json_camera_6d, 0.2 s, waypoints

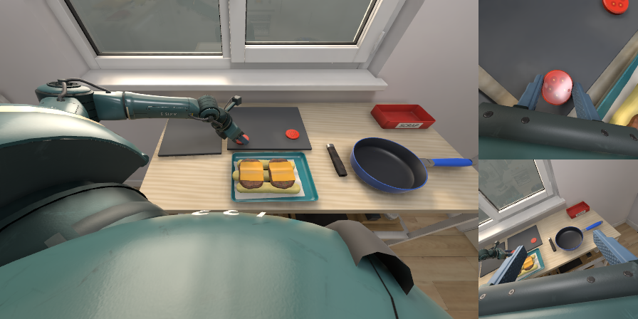R 402 -9 -15, 21 -40 89, 96 24 -12, 110. L 9 -87 676, 48 29 83, 52 67 -53, 49. Base. Head 31 52. Camera 1368, 0 -61 -79
{"right": {"position": [0.402, -0.009, -0.015], "rotation": [0.167, -0.884, -0.436, 0.963, 0.242, -0.122], "gripper": 0.110}, "left": {"position": [0.009, -0.087, 0.676], "rotation": [0.705, -0.688, -0.172, 0.520, 0.666, -0.534], "gripper": 0.049}, "base": [0.000, 0.000, 0.000], "head": [0.549, 0.909]}

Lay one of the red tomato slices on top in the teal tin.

{"right": {"position": [0.402, -0.009, -0.015], "rotation": [0.167, -0.884, -0.436, 0.963, 0.242, -0.122], "gripper": 0.110}, "left": {"position": [0.010, -0.096, 0.653], "rotation": [0.709, -0.683, -0.176, 0.513, 0.670, -0.537], "gripper": 0.048}, "base": [0.000, 0.000, 0.000], "head": [0.549, 0.909]}
